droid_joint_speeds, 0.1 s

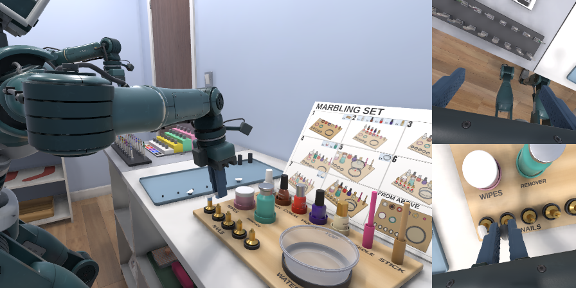R joints 113 96 -117 120 -99 81 36, 354 -438 85, 15 -3 -99, -19 -98 0, 13. L joints 123 53 -100 111 -66 98 -122, 393 223 263, 0 0 -100, 0 -100 0, 110. Torso joints 340. Base. Camera -37 -863 335, 65 72 -23, 74 -67 -1

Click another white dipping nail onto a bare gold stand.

[0.00, 0.00, 0.00, 0.00, 0.00, 0.00, 0.00, 1.00, 0.00, 0.00, 0.00, 0.00, 0.00, 0.00, 0.00, 0.00, 0.000, 0.000, 0.000, 0.00]
